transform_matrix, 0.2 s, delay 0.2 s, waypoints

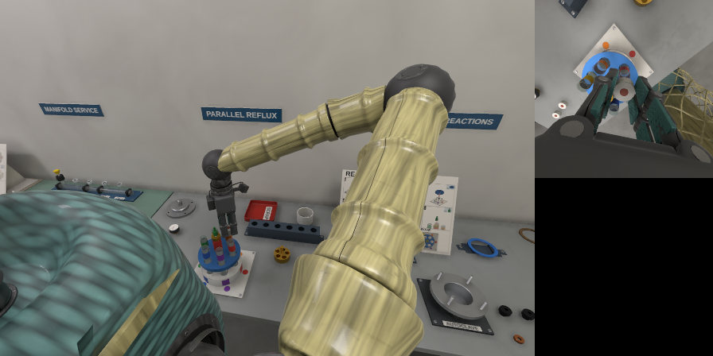R 541 93 227, -1 0 -100, -80 -61 1, 27. Base. Camera 24 -238 789, 79 29 -54, 32 -95 -4
matrix: 0.606 -0.795 -0.008 0.541 -0.795 -0.606 -0.001 0.093 -0.004 0.007 -1.000 0.227; gripper: 0.027
base: 0.000 0.000 0.000

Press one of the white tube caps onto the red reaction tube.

matrix: 0.606 -0.795 -0.005 0.540 -0.795 -0.606 0.000 0.092 -0.003 0.004 -1.000 0.210; gripper: 0.015
base: 0.001 0.000 0.000
